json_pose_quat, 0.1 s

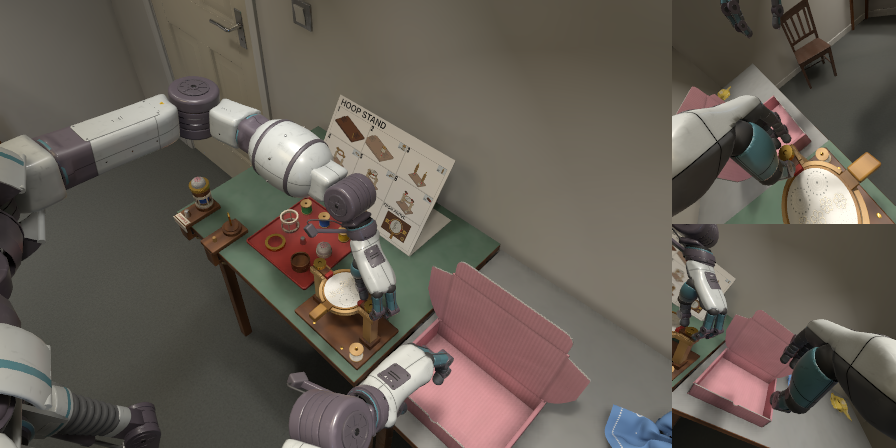R 666 -324 323, 34 3 -94, 88 34 33, 56, tips 21 20 153, 30 96 155, 6 96 154. L 706 -58 183, -1 0 -100, -21 98 1, 32, tips 21 -32 153, 34 -84 155, 9 -85 155. Base. Camera 430 -628 1164, 22 62 -75, 93 -36 -3
{"right": {"position": [0.666, -0.324, 0.323], "rotation": [0.134, 0.564, 0.807, 0.111], "gripper": 0.056, "thumb": [0.021, 0.020, 0.153], "index": [0.030, 0.096, 0.155], "middle": [0.006, 0.096, 0.154]}, "left": {"position": [0.706, -0.058, 0.183], "rotation": [0.007, 0.107, -0.994, -0.003], "gripper": 0.032, "thumb": [0.021, -0.032, 0.153], "index": [0.034, -0.084, 0.155], "middle": [0.009, -0.085, 0.155]}, "base": [0.000, 0.000, 0.000]}

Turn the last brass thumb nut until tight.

{"right": {"position": [0.667, -0.325, 0.323], "rotation": [0.134, 0.564, 0.807, 0.110], "gripper": 0.055, "thumb": [0.022, 0.020, 0.153]}, "left": {"position": [0.704, -0.059, 0.182], "rotation": [0.002, 0.253, -0.968, 0.003]}}
